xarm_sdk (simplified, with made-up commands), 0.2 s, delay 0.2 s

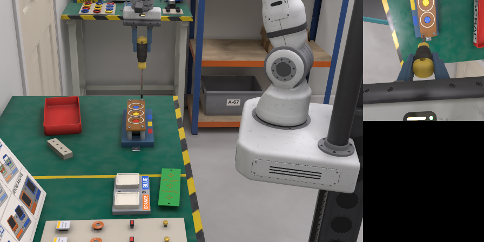R 499 -112 236, 1 0 -100, 97 24 1, 31. Base. Camera 135 1241 691, 15 -88 -45, -98 -19 4
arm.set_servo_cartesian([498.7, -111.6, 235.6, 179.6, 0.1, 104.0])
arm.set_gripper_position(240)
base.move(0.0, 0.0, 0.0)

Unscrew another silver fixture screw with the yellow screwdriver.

arm.set_servo_cartesian([497.0, -111.2, 230.7, 179.6, 0.0, 62.0])
arm.set_gripper_position(0)
